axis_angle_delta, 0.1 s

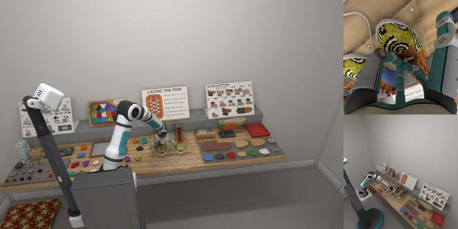R 551 -295 88, 46 1 -89, 89 2 46, 1, tips 0 -10 133, 101 -33 138, 7 8 133, -4 3 135, -101 -33 138. Base. Camera -833 -279 1203, 85 -6 -53, -10 -99 -5

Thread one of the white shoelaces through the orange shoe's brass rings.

position: 0.0 0.0 0.0; gripper: 0.0; thumb: 0.0 0.2 -0.2; index: 0.0 0.0 0.0; middle: -0.3 -0.3 -0.3; ring: 0.3 -0.2 -0.2; little: -0.1 0.0 0.0
base: 0.0 0.0 0.0
